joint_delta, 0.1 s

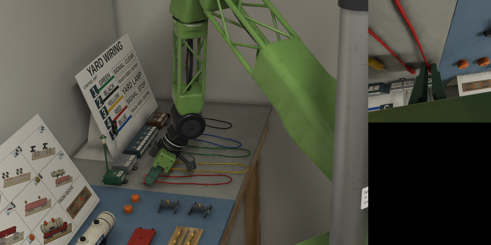R joints -1 56 114 -73 -28 -162, 854 125 10, 28 46 -84, -85 52 0, 10. Torso joints 816. Base. Camera -586 689 945, 81 -39 -44, -46 -88 -7

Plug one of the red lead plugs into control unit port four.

R503484498475498580490 B500500500
